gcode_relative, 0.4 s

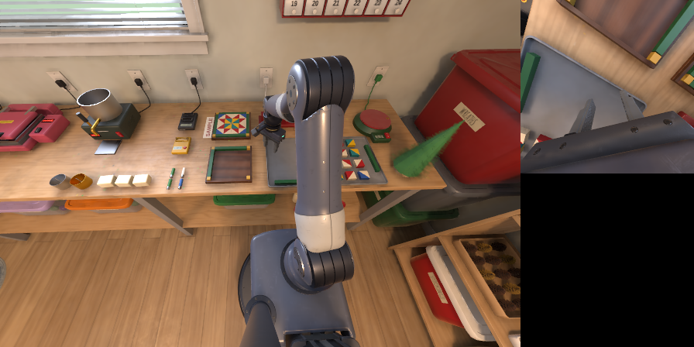R 553 77 69, 1 1 -100, 67 74 1, 48. Base. Camera 11 151 687, 54 -3 -84, -5 -100 0

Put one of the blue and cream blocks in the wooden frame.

G91 G1 X22.5 Y-112.6 Z-0.3 A0.2 B0.1 C-18.8 S47.9
